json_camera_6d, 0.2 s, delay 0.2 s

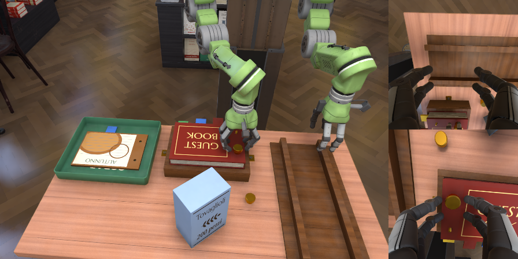R 139 46 915, 1 72 69, -100 3 -3, 41, tips 18 -28 146, 18 28 146, -18 28 146, -18 -28 146. L 396 21 878, 0 72 70, -9 70 -71, 79, tips 18 48 146, 18 -48 146, -18 -48 147, -18 48 146. Base. Camera 1609, 0 -72 -69
{"right": {"position": [0.139, 0.046, 0.915], "rotation": [0.041, 0.693, -0.720, -0.999, 0.033, -0.025], "gripper": 0.041, "thumb": [0.018, -0.028, 0.146], "index": [0.018, 0.028, 0.146], "middle": [-0.018, 0.028, 0.146], "ring": [-0.018, -0.028, 0.146]}, "left": {"position": [0.396, 0.021, 0.878], "rotation": [0.996, 0.061, -0.060, -0.085, 0.695, -0.714], "gripper": 0.079, "thumb": [0.018, 0.048, 0.146], "index": [0.018, -0.048, 0.146], "middle": [-0.018, -0.048, 0.147], "ring": [-0.018, 0.048, 0.146]}, "base": [0.000, 0.000, 0.000]}

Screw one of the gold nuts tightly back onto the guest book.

{"right": {"position": [0.129, 0.047, 0.919], "rotation": [0.617, 0.545, -0.568, -0.787, 0.432, -0.439], "gripper": 0.040, "thumb": [0.018, -0.028, 0.146], "index": [0.018, 0.028, 0.146], "middle": [-0.018, 0.028, 0.146], "ring": [-0.018, -0.027, 0.146]}, "left": {"position": [0.396, 0.021, 0.878], "rotation": [0.996, 0.061, -0.059, -0.085, 0.695, -0.714], "gripper": 0.079, "thumb": [0.018, 0.048, 0.146], "index": [0.018, -0.048, 0.146], "middle": [-0.018, -0.048, 0.147], "ring": [-0.018, 0.049, 0.146]}, "base": [0.000, 0.000, 0.000]}
